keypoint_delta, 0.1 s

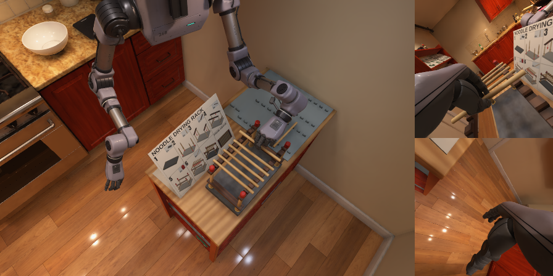R -444 1158 480, -60 79 13, 36 41 -84, 96, tips 15 -12 123, 26 105 124, 5 106 125, -16 106 122, -40 102 103. L 219 948 529, -22 94 -26, 66 34 67, 6, tips 15 -36 124, 21 -58 125, 5 -58 125, -12 -43 56, -28 -40 50. Base. Camera 1204, 0 86 51, 100 0 0

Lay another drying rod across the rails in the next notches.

L499512500496498496504502504t502480492i499511496m500510495r500500500l500501500 B500500500
